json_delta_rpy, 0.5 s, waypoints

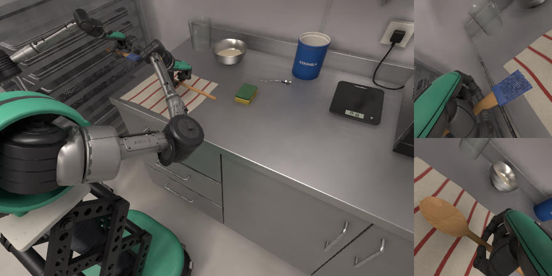R 571 -52 327, -1 -1 -100, 100 -3 -1, 1, tips 18 34 107, 19 56 108, 6 44 65, -10 42 57, -22 41 52. L 591 270 362, 1 0 -100, -100 1 -1, 8, tips 18 -30 106, 18 -62 108, 6 -45 64, -10 -42 58, -21 -41 52. Base. Camera -8 -597 885, 53 40 -75, 54 -84 -7

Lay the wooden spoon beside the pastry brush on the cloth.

{"right": {"position": {"x": 1.3, "y": 99.5, "z": -22.0}, "rotation": {"roll": 0.2, "pitch": -0.5, "yaw": 3.6}, "grip": 0.00, "thumb": {"thumb_x": 0.0, "thumb_y": 4.1, "thumb_z": -2.1}, "index": {"index_x": -0.1, "index_y": -3.0, "index_z": -1.5}, "middle": {"middle_x": 0.0, "middle_y": 0.1, "middle_z": 0.0}, "ring": {"ring_x": -0.2, "ring_y": 0.2, "ring_z": -0.3}, "little": {"little_x": 0.6, "little_y": -0.9, "little_z": 0.6}}, "left": {"position": {"x": 0.2, "y": 0.6, "z": 0.5}, "grip": 0.05, "thumb": {"thumb_x": -0.3, "thumb_y": -1.2, "thumb_z": -0.6}, "index": {"index_x": 0.5, "index_y": 3.4, "index_z": -1.4}, "middle": {"middle_x": 0.0, "middle_y": -0.1, "middle_z": 0.0}, "ring": {"ring_x": -0.4, "ring_y": 0.5, "ring_z": 0.6}, "little": {"little_x": 0.3, "little_y": 0.0, "little_z": 0.0}}}
